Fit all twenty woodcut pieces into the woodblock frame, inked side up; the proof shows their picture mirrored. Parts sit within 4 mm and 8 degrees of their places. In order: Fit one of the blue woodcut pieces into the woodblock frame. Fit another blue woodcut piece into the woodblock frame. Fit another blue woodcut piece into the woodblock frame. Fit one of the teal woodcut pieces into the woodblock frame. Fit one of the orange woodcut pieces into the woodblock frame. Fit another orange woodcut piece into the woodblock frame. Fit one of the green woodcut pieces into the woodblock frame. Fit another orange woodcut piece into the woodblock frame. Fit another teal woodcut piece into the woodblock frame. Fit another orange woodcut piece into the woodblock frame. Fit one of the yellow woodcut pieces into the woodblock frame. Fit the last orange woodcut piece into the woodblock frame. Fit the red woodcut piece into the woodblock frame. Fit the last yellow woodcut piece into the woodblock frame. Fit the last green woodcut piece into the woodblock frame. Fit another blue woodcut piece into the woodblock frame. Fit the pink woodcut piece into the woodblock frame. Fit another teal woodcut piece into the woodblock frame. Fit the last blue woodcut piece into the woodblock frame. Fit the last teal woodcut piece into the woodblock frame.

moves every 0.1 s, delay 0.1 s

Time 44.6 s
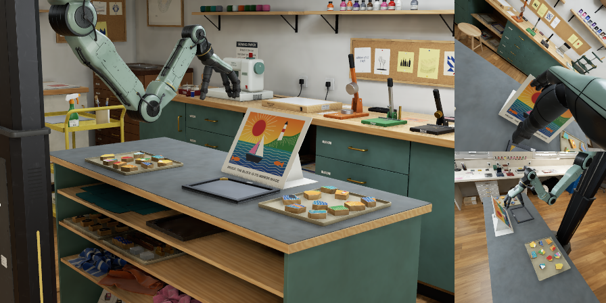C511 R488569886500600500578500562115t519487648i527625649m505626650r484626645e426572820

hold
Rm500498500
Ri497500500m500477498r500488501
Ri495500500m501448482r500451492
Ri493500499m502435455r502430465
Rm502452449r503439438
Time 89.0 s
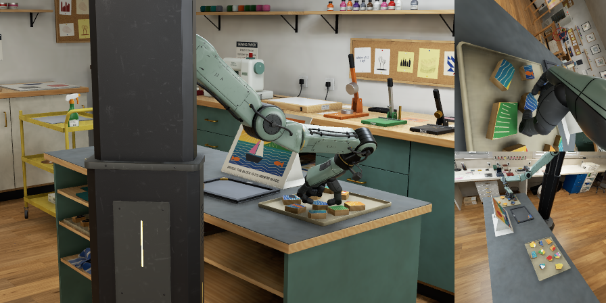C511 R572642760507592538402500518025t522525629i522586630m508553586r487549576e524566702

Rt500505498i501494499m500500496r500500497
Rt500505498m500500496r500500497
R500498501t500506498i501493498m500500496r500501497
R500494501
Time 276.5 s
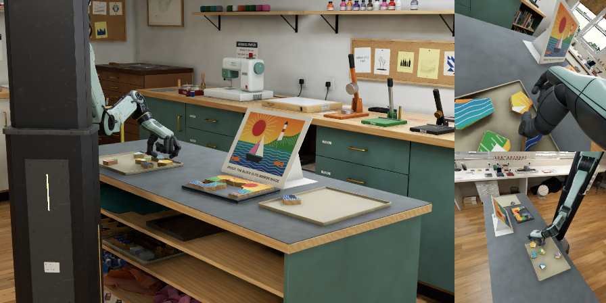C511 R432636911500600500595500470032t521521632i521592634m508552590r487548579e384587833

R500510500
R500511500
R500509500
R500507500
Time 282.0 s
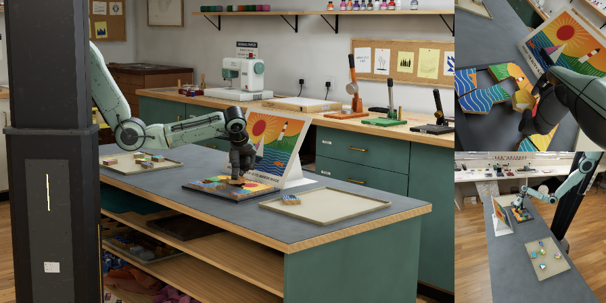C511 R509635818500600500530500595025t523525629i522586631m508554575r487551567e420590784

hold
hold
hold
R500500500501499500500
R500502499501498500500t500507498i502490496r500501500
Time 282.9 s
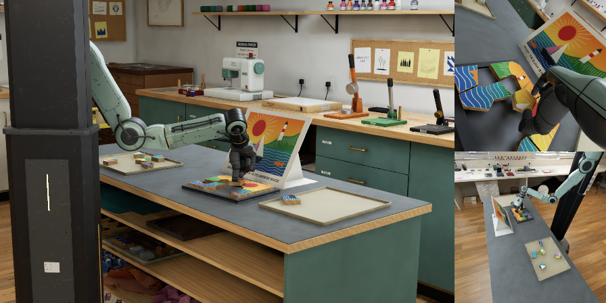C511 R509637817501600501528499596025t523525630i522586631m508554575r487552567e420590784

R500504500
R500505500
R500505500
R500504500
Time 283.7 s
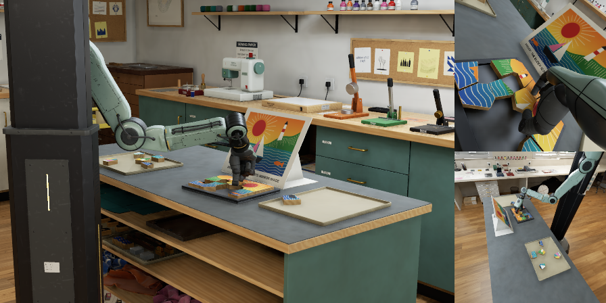C511 R509640818501600501527499596025t523525630i522586631m508554575r487552567e420590784

hold
hold
Rt499507498
Rt500503499i501495498
Rt501500500i500500501
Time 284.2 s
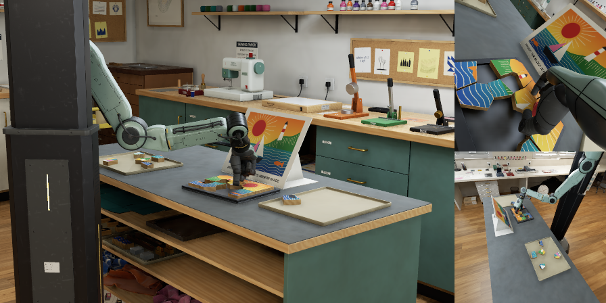C511 R510640818501600501526499597025t522525630i522586631m508554575r486552567e421589784

Rt500499500i500501500
hold
Rt500498500i500503500m500500501r500499501
Rt499495503i499506501m500499507r500498506
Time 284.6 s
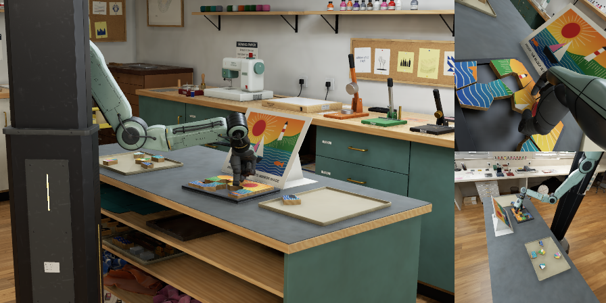C511 R510640818501600501526499597026t523524630i522586631m508554575r487552567e421589784

Rt499497501i499505501m500500508r500496508
Rm500500507r500498509
R500498500m500500507r500499506
R500494500
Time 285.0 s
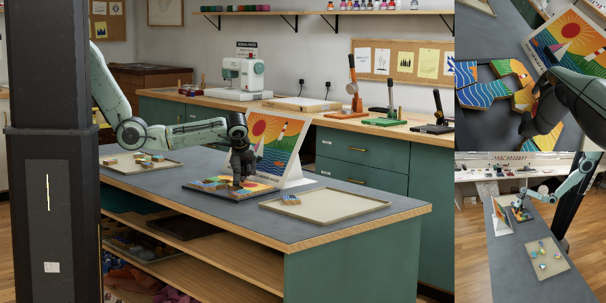C511 R510640818501600501526499597032t522521631i521591632m508553583r487548575e421589784

R500491500m500499504r500500502
R500489500m500500502
R499492500r500500501
Rm500500501r500500501
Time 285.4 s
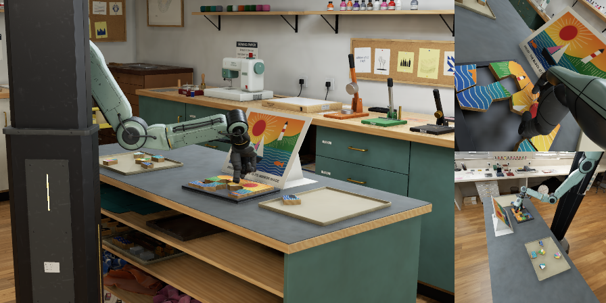C511 R510637818501600501526499597032t521521631i521592632m508552588r487548579e421589784

R500500500i500499500
hold
Rt500500501i500500501
R497495503500499500500
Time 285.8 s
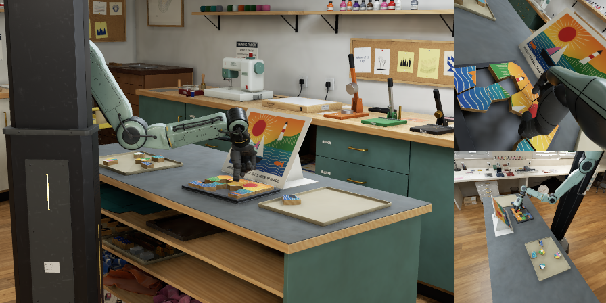C511 R510636818501600501526499597031t521521631i521591632m508552589r487548580e421589784

R494488507500497500500
R487486514500494500500
R480487522500491500500
R471491532500488501500
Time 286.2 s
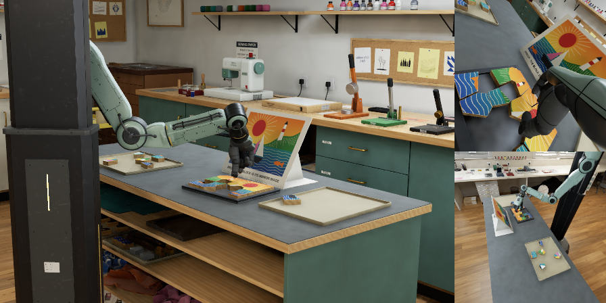C511 R507632822501600501522498598032t521521632i521592633m508552589r487548580e420589785

R463494541500484501500
R459498546500482500500
R459499547500482500500
R458500547500481501500
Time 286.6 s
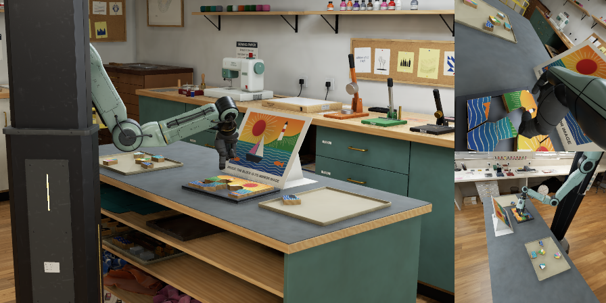C511 R492629838501600501499499600032t521521632i521592633m508552589r487548580e415592791

R458500547500481501500
R458500548501482501500
R457500548501482501500
R458500547500482501500
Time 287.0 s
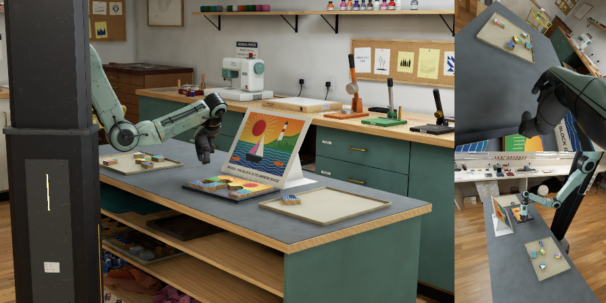C511 R473629859501600500471500596032t521521632i521592633m508552589r487548580e410593798

R458500547500481501500
R458500547501481501500
R458500548501482501500
R459499548501482501500
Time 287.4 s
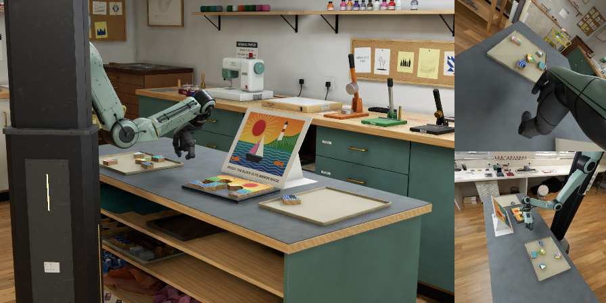C511 R454629879500600500445500584032t521521632i521592633m508552589r487548580e407592808

R458499547501482500500
R458500548501482500500
R458500548501481501500
R459501548501481501500
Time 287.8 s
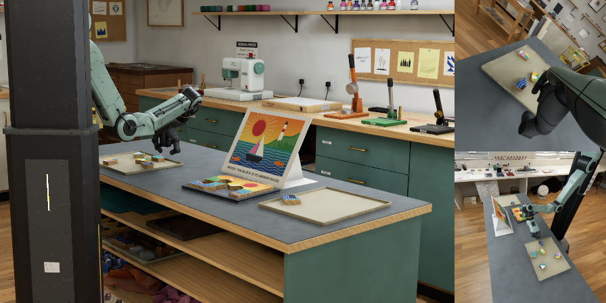C511 R435629900500600500424500565032t521521632i521592633m508552589r487548580e406588821

R459504547501482500500
R462509542500484500500
R469513535501487500500
R478513525501491500500
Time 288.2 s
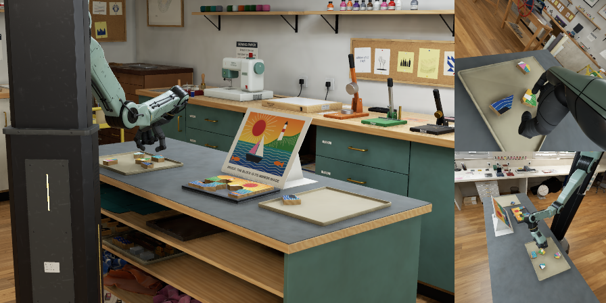C511 R417631919500600499409501542032t521521632i521592633m508552589r487548580e404579837

R487511515501494500500
R494507508
R499503503
hold
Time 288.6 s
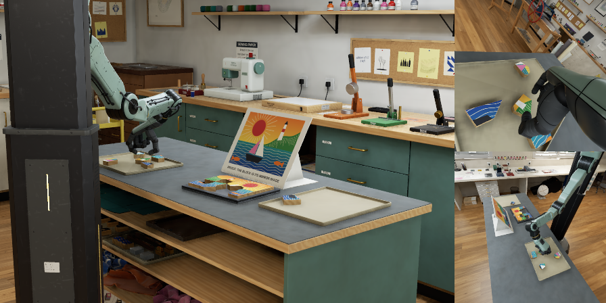C511 R410636927500600499405500533032t521521632i521592633m508552589r487548580e403574845

hold
hold
hold
hold
R500505500
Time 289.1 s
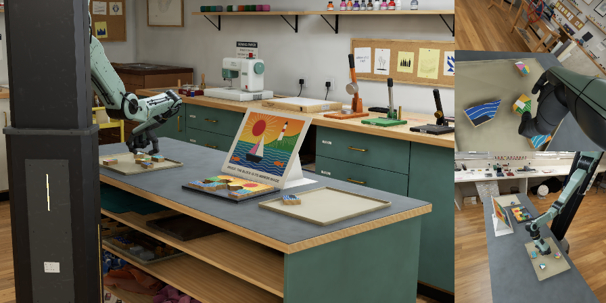C511 R410636927500600500406500533032t521521632i521592633m508552589r487548580e403574845

R500510500
R500511500
R500510501
R500508500
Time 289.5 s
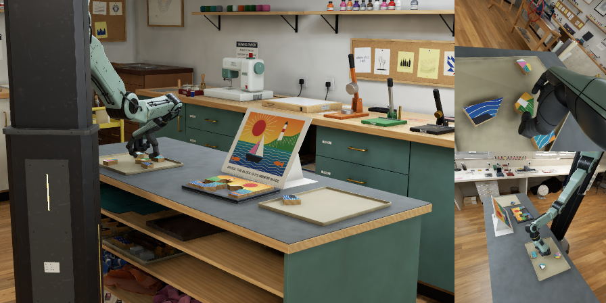C511 R410640927500600500406500533032t521521632i521592633m508552589r487548580e403574845

R500505500
hold
hold
hold
Rt501504497i501497497
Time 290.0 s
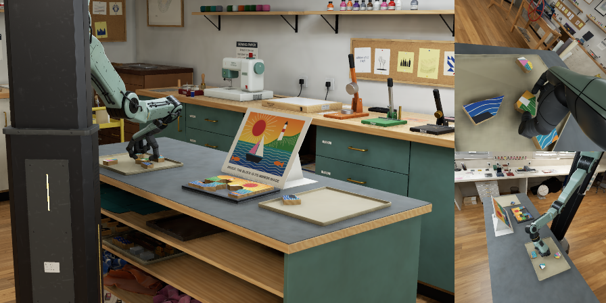C511 R410642927500600500406500533032t521521632i521592633m508552589r487548580e403573846

Rt501505497i501495497
hold
Ri500496499
Rt499499501i500498499
Rt499502501i500496499m500500498r500500498
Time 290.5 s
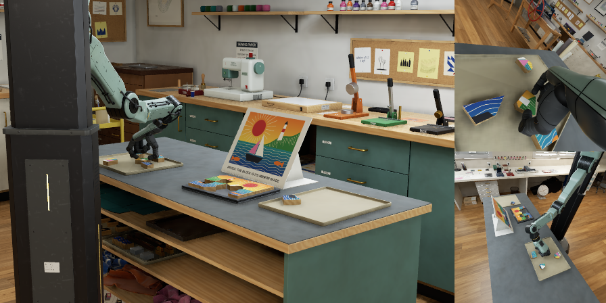C511 R410642927500600500406500533026t522525629i522588630m508552589r487548580e403573846

Rt500505500i501494498m500500496r500500496
Rt500507499i501493498
Rt501509497i501491498m500500496r500500496
Rm500500496r500500497
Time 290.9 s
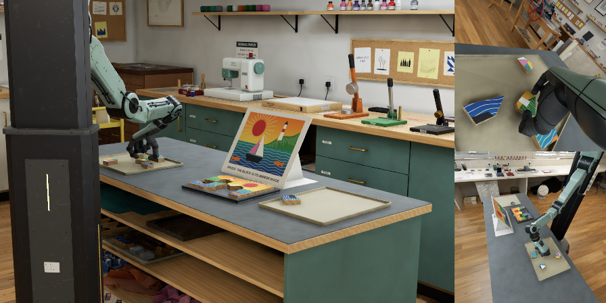C511 R410642927500600500406500533026t522524630i522587630m508552586r487549576e403574846

Rm500500496r500500497
Rm500500496r500501497
Rm500500496r500501497
R500499500
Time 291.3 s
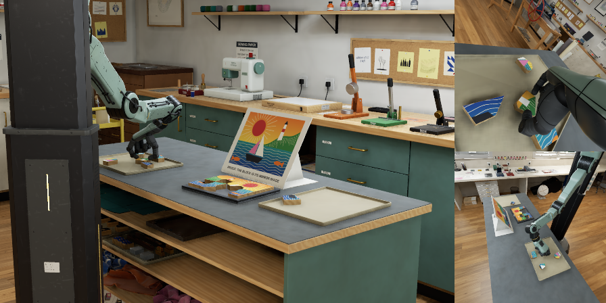C511 R410642927500600500406500533026t522524630i522587631m508552581r487549572e403573846

R500495500m500500497r500501497
R500490500
R500484500m500501498r500501498
R501482498500501500500r500501498
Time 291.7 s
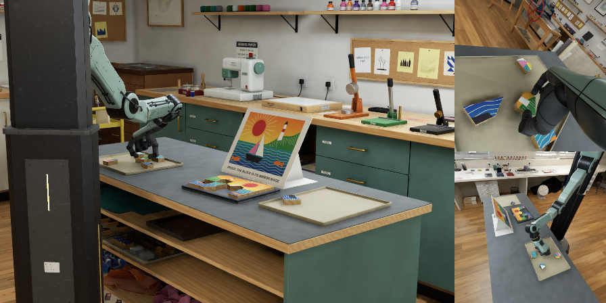C511 R410640927500600500406500533026t522524630i522587631m508553577r487550569e403574845

R503482496500504500500
R506484492500508500500
R511488487500513501500
R516492480499519501500
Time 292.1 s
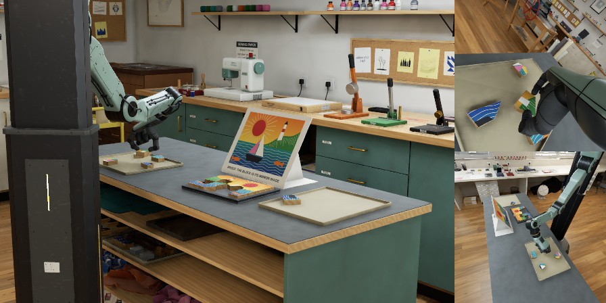C511 R412632926501600501408500539027t522524630i522587631m508553576r486551567e403577842

R521494475499525500500
R523497472500529500500
R524500470500530500500
R525501470500530500500
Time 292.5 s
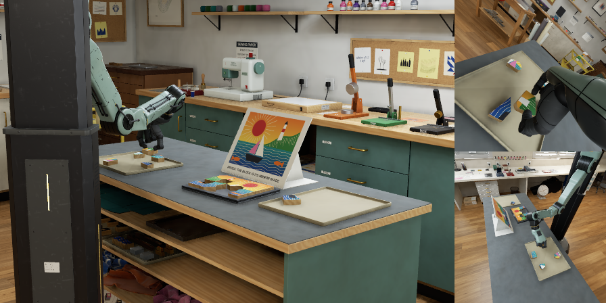C511 R420629915500600500428500569027t522524630i522587631m508553576r486551567e401587827

R525500471500530500500
R524501471499530500500
R524501471499530500500
R524501471499529499500
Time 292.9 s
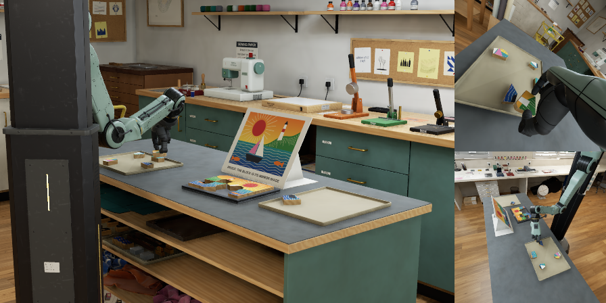C511 R431629903499600500466500594027t522524630i522587631m508553576r486551567e395595811

R524501470499529499500
R524501470500530499500
R524500471500530499500
R525500471499530499500
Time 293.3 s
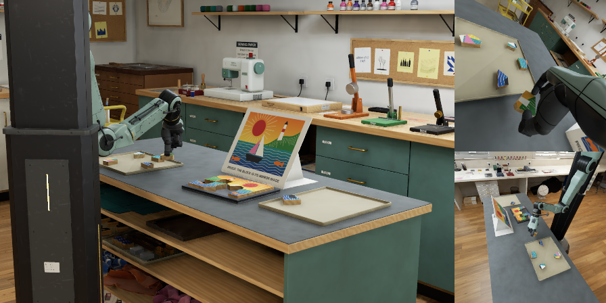C511 R442629890499600500511500599027t522524630i522587631m508553576r486551567e388599799

R525501472499529499500
R524501471499529499500
R524501471499530499500
R525501471499530500500
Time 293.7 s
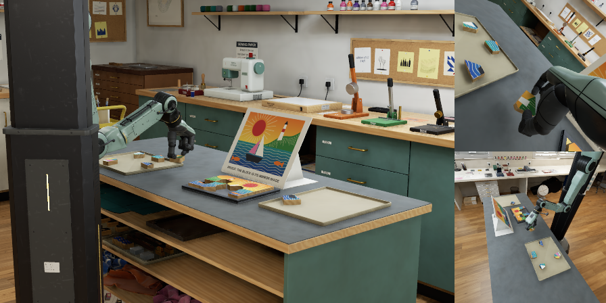C511 R453629877499600500553500585027t522524630i522587631m508553576r486551567e383600792

R525500471499530500500
R524500471499530499500
R524501471499530499500
R525501471499530499500
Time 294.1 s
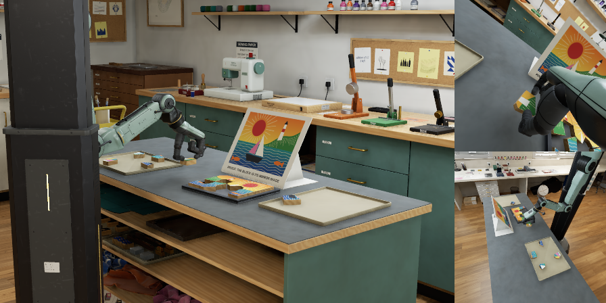C511 R464629864499600501586500552027t522524630i522587631m508553576r486551567e380601790

R525500471498530499500
R525500471498530500500
R525501471499530500500
R525501471499529500500
